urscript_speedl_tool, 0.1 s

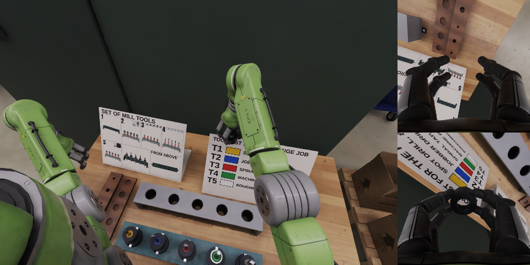R 123 572 436, 0 100 0, -86 0 -51, 29, tips 19 -23 145, 18 22 146, -18 23 146, -18 -23 146. L -462 630 353, 0 100 0, -100 0 -8, 50, tips 18 33 147, 18 -33 146, -18 -33 147, -18 33 147. Base. Camera 888, 0 79 62, 100 0 0

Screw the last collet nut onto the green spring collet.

speedl(in_tool([-0.005, -0.007, 0.005, 0.00, 0.00, 0.00]), a=5) # right
rq_move(225) # right
set_thumb([0.000, 0.000, 0.000]) # right
set_index([0.000, 0.000, 0.000]) # right
set_middle([0.000, 0.000, 0.000]) # right
set_ring([0.000, 0.000, 0.000]) # right
speedl(in_tool([-0.007, -0.005, 0.002, 0.00, 0.00, 0.00]), a=5) # left
rq_move(153) # left
set_thumb([0.000, 0.000, 0.000]) # left
set_index([0.000, 0.000, 0.000]) # left
set_middle([0.000, 0.000, 0.000]) # left
set_ring([0.000, 0.000, 0.000]) # left
set_base([-0.275, -0.027, 0.01])
